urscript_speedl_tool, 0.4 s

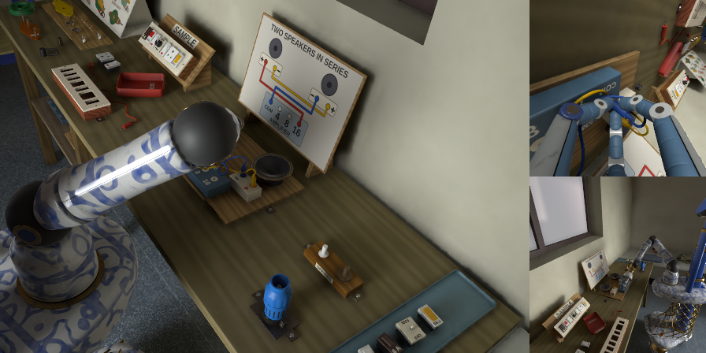R -140 781 1010, -21 65 73, 3 -75 67, 10, tips 0 -15 147, 11 4 145, -12 3 145. Base. Camera 850, 5 65 76, 100 -8 0

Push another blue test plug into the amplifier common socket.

speedl(in_tool([0.000, -0.010, 0.008, 0.24, -0.05, 0.00]), a=5)
rq_move(255)
set_thumb([0.000, 0.000, 0.000])
set_index([0.000, 0.000, 0.000])
set_middle([0.000, 0.000, 0.000])
set_base([0.000, 0.000, 0.000])
